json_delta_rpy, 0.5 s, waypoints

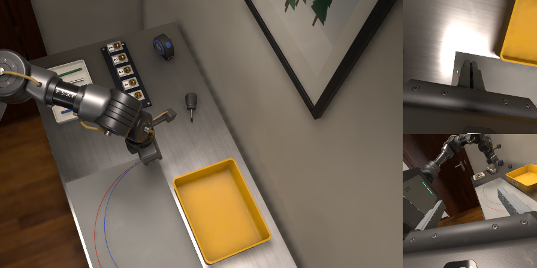R 337 -261 246, 19 98 -7, 97 -20 -17, 110. L 647 239 99, 27 -4 -96, -17 -99 0, 3. Camera 386 -230 1255, 31 35 -88, 86 -50 10

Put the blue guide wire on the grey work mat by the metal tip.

{"right": {"position": {"x": -0.1, "y": 0.0, "z": 0.0}}, "left": {"position": {"x": -10.6, "y": 2.0, "z": -78.0}, "rotation": {"roll": 1.2, "pitch": 8.0, "yaw": -4.5}, "grip": 0.00}}
